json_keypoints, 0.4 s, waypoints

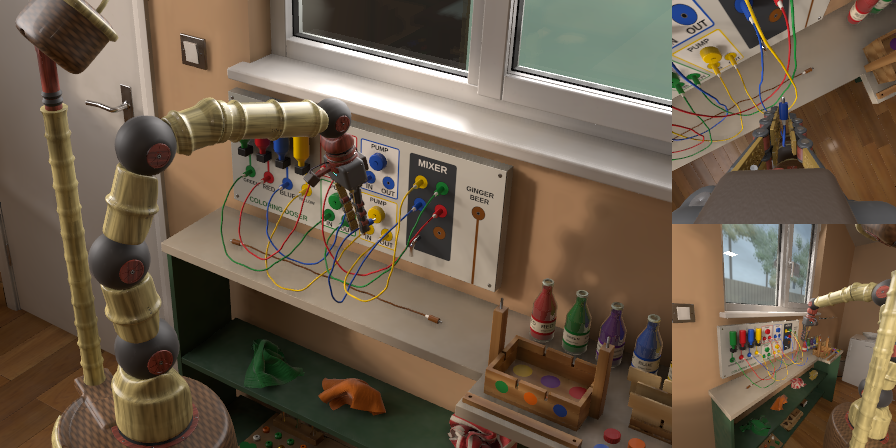R 560 17 265, 27 -2 -96, -4 -100 1, 13. Base. Camera -512 -1530 1346, 47 73 -50, 84 -54 0
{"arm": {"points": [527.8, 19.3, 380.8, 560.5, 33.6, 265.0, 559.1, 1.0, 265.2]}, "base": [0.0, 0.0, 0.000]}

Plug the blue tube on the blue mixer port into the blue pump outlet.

{"arm": {"points": [601.0, 99.6, 367.3, 635.9, 129.1, 255.2, 646.5, 99.8, 255.2]}}
